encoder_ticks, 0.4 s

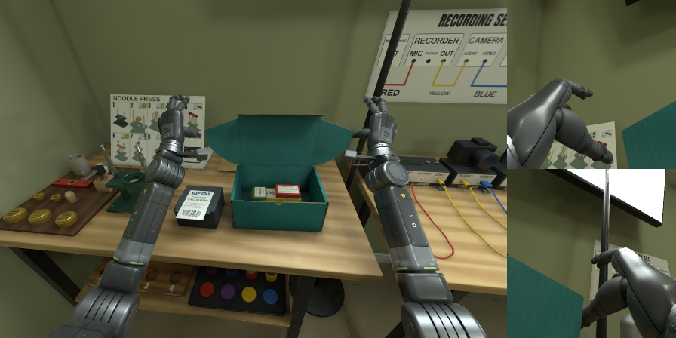R joints 53 12 -9 72 -60 -7 96, 772 -248 259, 97 20 -14, 20 -32 93, 96, tips 16 -12 123, 23 106 124, 6 106 125, -10 40 66, -21 39 60. L joints 47 17 -10 87 -36 -19 72, 727 272 265, 98 -10 -18, -20 -31 -93, 96, tips 15 12 123, 24 -102 126, 6 -106 125, -10 -40 66, -22 -40 59. Torso joints 244. Base. Head 6 29. Camera 129 11 490, 82 9 -56, 11 -99 -1
2650,2187,1941,2868,1367,1966,3143,96,16,-12,123,23,106,124,6,106,125,-10,40,66,-21,39,60,2579,2237,1932,3039,1634,1837,2865,96,15,12,123,24,-102,126,6,-106,125,-10,-40,66,-22,-40,59,244,0,0,2048,2117,2380

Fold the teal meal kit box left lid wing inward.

2650,2187,1941,2869,1368,1965,3143,96,15,-12,123,23,106,124,6,106,125,-10,40,66,-20,39,60,2584,2118,2015,2979,1499,1911,2874,96,15,12,123,24,-106,124,6,-106,125,-10,-41,67,-21,-40,58,244,0,0,2048,2118,2380
